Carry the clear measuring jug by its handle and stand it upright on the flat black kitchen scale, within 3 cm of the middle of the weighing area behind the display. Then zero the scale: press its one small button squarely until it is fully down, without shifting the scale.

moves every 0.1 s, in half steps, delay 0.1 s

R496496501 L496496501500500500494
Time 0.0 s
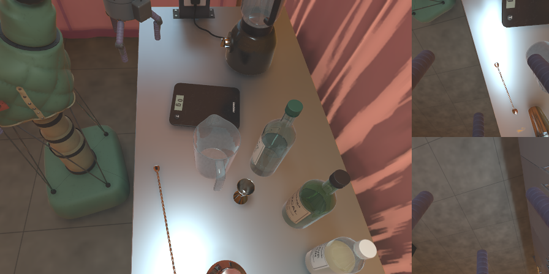C559 R391625317500600500594500533102e319540362 L464616381500600500594500533102e414529448

L501502491501502497500
L508510476504506492486
L517522449508514486500
R498498501 L527534424510520481478
L535544404512524476500
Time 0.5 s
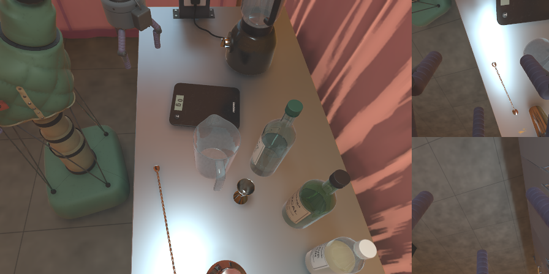C559 R391625318500600500594500533102e319540362 L467620374506600504596493527079e418530442

L539550394514526474492
L542552388515528471500
L542554384515530471490
L544554383514530469500
L543554381514530469490
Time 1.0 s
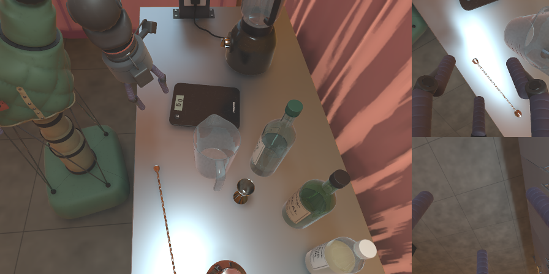C559 R391625317500600500594500533102e319540362 L476632350526596511596473506062e428538418

L544552383514530469500
L544552383514530469490
L547554384514532469500
L550556388516532468494
L555562401516532468500
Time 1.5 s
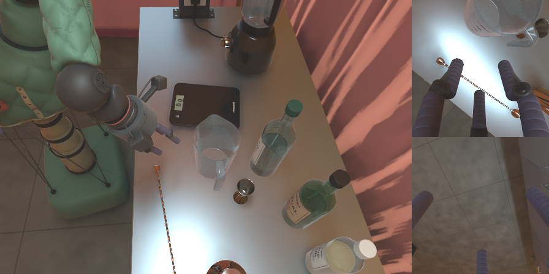C559 R391625317500600500594500533102e319540362 L486644325549586514587454481040e433553393

L564566419516532468500
L572570448514530469500
L576570476513528472500
L567560496511524477500
L553546506506518483500
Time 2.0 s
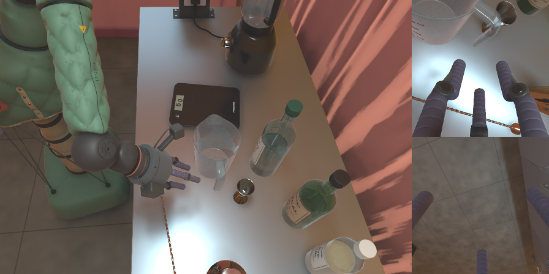C559 R391625317500600500594500533102e319540362 L501659314567573511570442458040e437569380

L533526507504512488500
L517510504
hold
hold
hold
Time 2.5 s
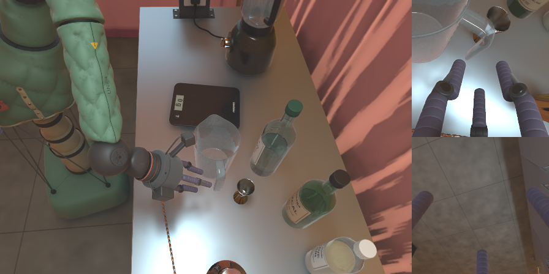C559 R391625317500600500594500533102e319540362 L505663314572569508564439454040e438572379

hold
hold
L495494504
L495492504
L495492504
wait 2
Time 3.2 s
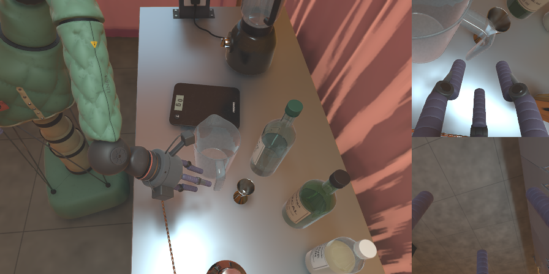C559 R391625317500600500594500533102e319540362 L505662315572569508564439454040e438571379

L510508505
L525522505
L540536509
L548544508
L552546508
L550546507
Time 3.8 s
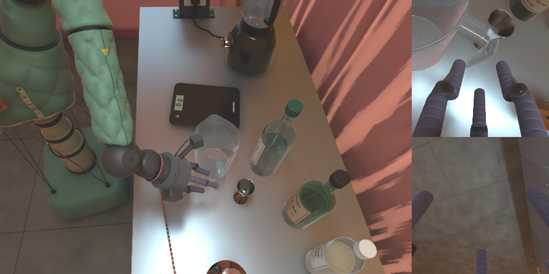C559 R391625317500600500594500533102e319540362 L512669315571569509565439454040e442578378

L543538507
L534530506500500500469
L519518506
L507506506
hold
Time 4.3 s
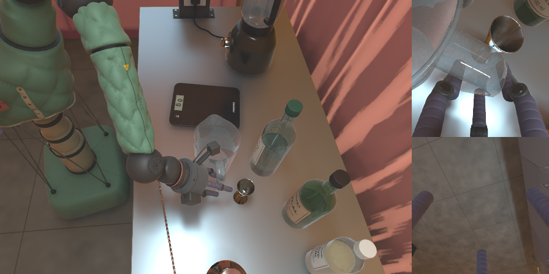C559 R391625317500600500594500533102e319540362 L520677316571570509565439454039e446585377

hold
hold
hold
hold
hold
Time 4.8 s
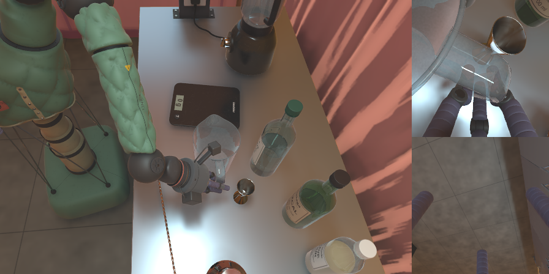C559 R391625317500600500594500533102e319540362 L520677317571570509565440454017e446585378

L497476503
L498454505
L499430513499498498500
L497422527500496500500
L501434559500494500500
L504456590502492499500
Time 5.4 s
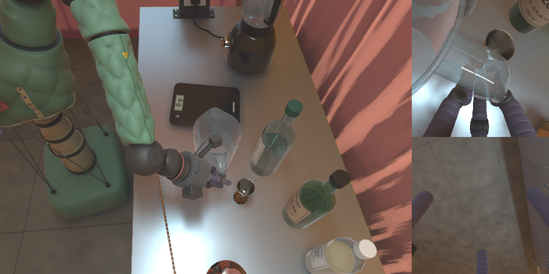C559 R391625317500600500594500533102e319539362 L521667319572569509565439455017e445575382

L507478621502488499500
L505490635502488499500
L505494641503486501500
L504496642503486501500
L505494639503486501500
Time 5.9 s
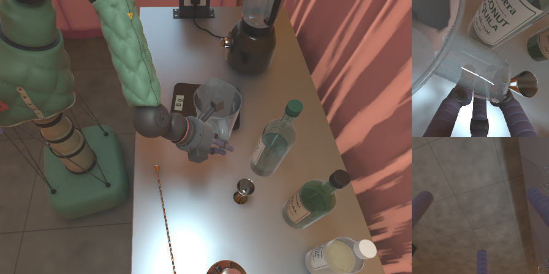C559 R391625318500600500594500533102e319540362 L522663345571569514568439460017e447565398

L505498633502486499500
L505506611500488500500
L502518585
L500528551
L498532524503498501500
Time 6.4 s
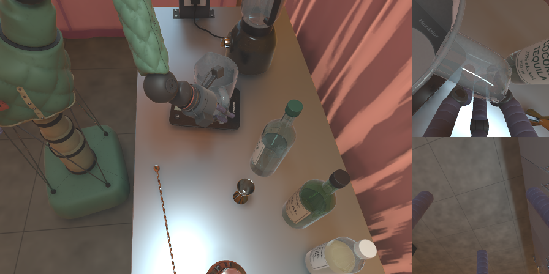C559 R391625318500600500594500533102e319540362 L524665368569570519571439466017e448561409

L498524507
hold
hold
hold
hold
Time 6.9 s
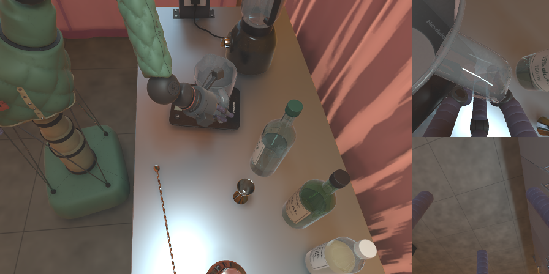C559 R391625317500600500594500533102e319540362 L524670370569570520572439466017e449563408

L496494501
hold
L496494500
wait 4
L496500501
L496504501
L496508501
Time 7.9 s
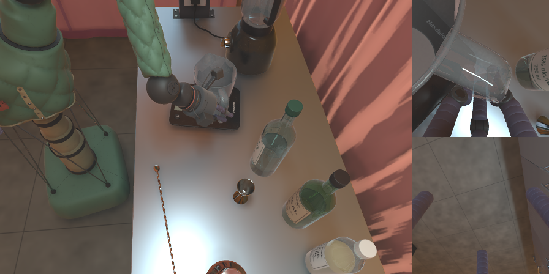C559 R391625317500600500594500533102e319540362 L524670370569570520572439466017e449563408

L496510501
L497510503
L497510503
L496494501
L496492501
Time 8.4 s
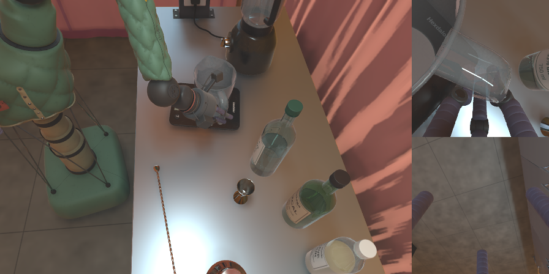C559 R391625317500600500594500533102e319540362 L524672370568570521572440466017e450565407

hold
hold
hold
hold
L497496503499500498523
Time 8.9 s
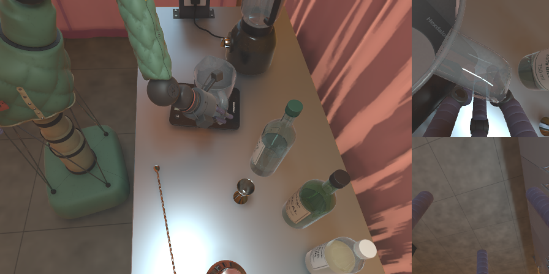C559 R391625317500600500594500533102e319540362 L524672370569570520572439466016e449564407

hold
hold
hold
hold
hold
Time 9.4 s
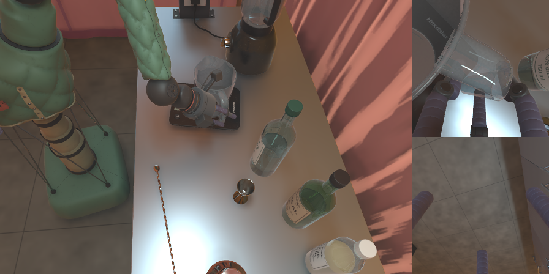C559 R391625317500600500594500533102e319540362 L524672370569569520571439466040e449564407

L494492500
L483480494
L466464489
L444444480499498503500
L428434478496494508505
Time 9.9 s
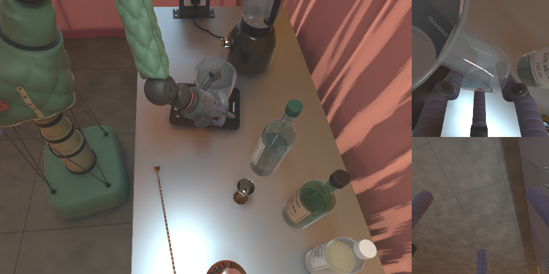C559 R391625317500600500594500533102e319540362 L521669369569569520571439466040e447561408

L425442483490488519500
L431460492484482527509
L438476500481478535500
L444484504481476535513
L445490506481476535500
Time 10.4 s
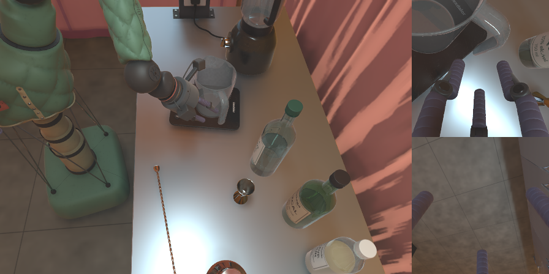C559 R391625317500600500594500533102e319540362 L507660366555581520583448479053e441551412

L442496511481476535500
L440506516479476536500
L436516522479476536500
L433528531479476536500
L427540540479476536500
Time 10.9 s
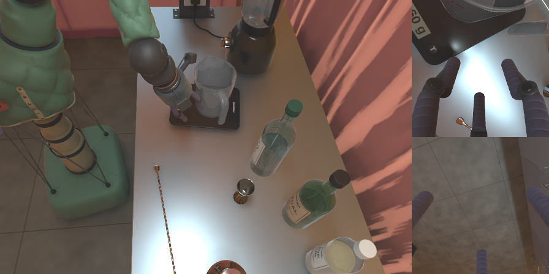C559 R391625317500600500594500533102e319540362 L495661369530594515595470501053e439547418

L427550544479476536500
L428558546479476536500
L440562539482478532500
L454564530484482527500
L472558517489486521500
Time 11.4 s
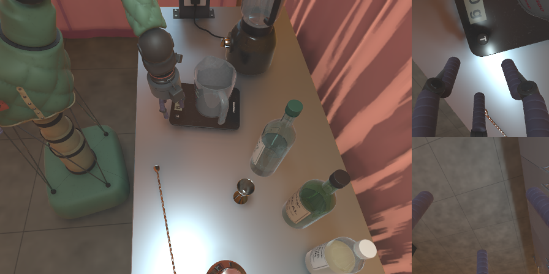C559 R391625318500600500594500533102e319540362 L481673377504600503598496520053e442549423

L484546508492492514500
L494526502
L496510501497498503500
hold
hold
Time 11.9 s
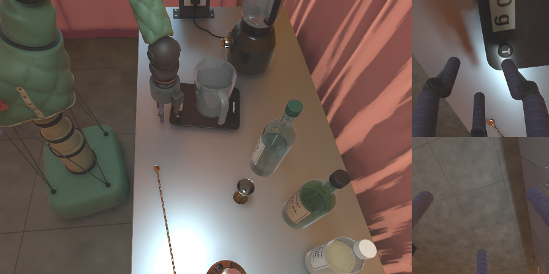C559 R391625317500600500594500533102e319540362 L479681379495600499597505525053e446552422

hold
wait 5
L498498501
L499502503
L499508503
L499510503
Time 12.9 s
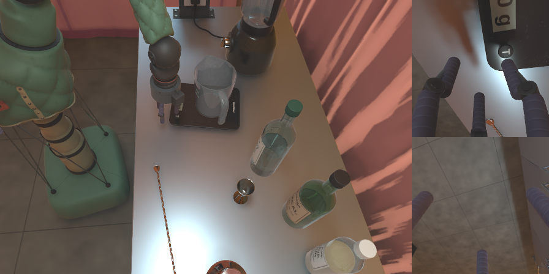C559 R391625317500600500594500533102e319540362 L479682379495600498597505525053e446553422

L499512503
L499510503
L499510503
L498510501
L498510501
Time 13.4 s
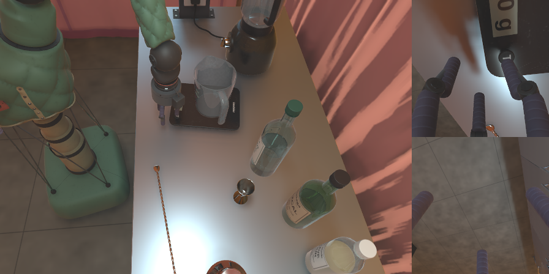C559 R391625317500600500594500533102e319540362 L479685379495600498597505525053e447554421

L498512501
L498512501
L494512502
L494510500
L492510501
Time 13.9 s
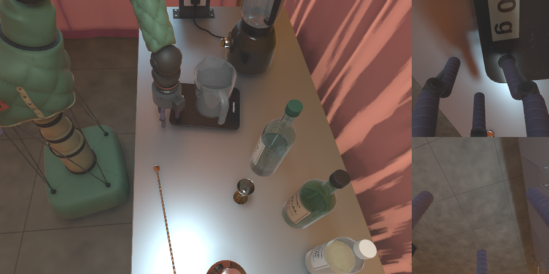C559 R391625317500600500594500533102e319540362 L479688379495600498597505525053e449556420

L489514500
L487518500
L485520499
L498496501501500502500
hold
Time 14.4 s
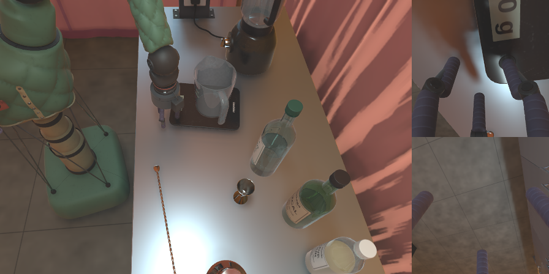C559 R391625318500600500594500533102e320540362 L479688379498600499597502526053e448556420

hold
L496496501499500503503
L496498501499502503503
hold
L497490503
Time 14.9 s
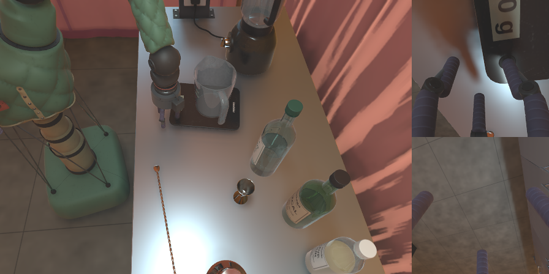C559 R391625317500600500594500533102e319540362 L479688379496600499597504525055e449556420

L499474503
L496448501
L494422500
L489400500500500500512
L483386496
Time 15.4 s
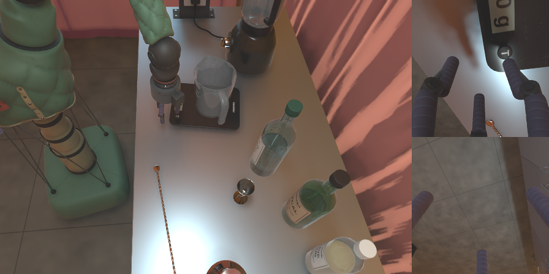C559 R391625317500600500594500533102e319540362 L479677379496600499597504525056e444550424

L476378492499500498523
L472376489501500497500
L471380490501500497524
L473392491501500497500
L476410494501500497503
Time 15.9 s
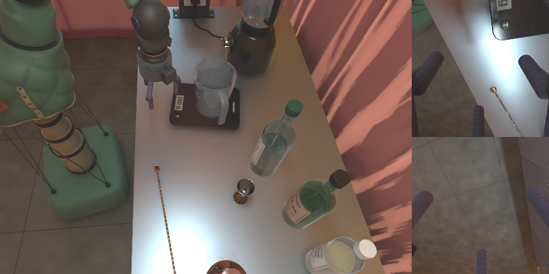C559 R391625317500600500594500533102e319540362 L474652377498600499597502525087e431538431

L482434496
L487456499
L493474498
L496488500
hold
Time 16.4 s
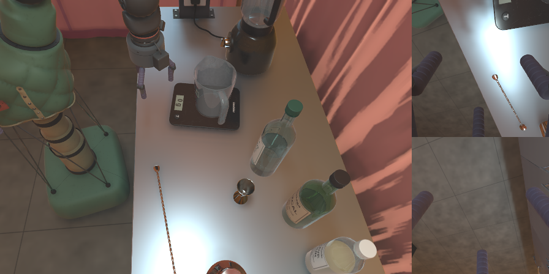C559 R391625317500600500594500533102e319540362 L472643376499600500597501525090e427535434

hold
hold
hold
hold
hold
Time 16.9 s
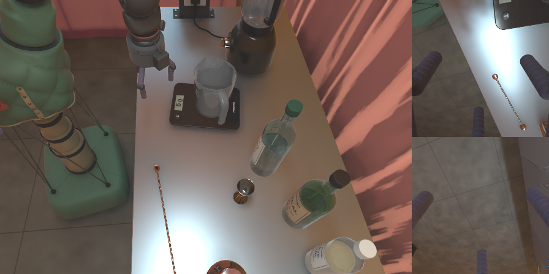C559 R391625317500600500594500533102e319540362 L472643376499600500597501525090e427535434

hold
hold
hold
hold
hold
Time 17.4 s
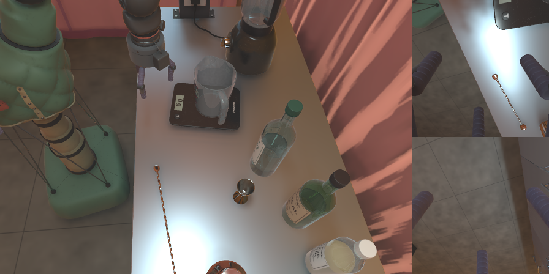C559 R391625317500600500594500533102e319540362 L472643376499600500597501525090e427535434

done
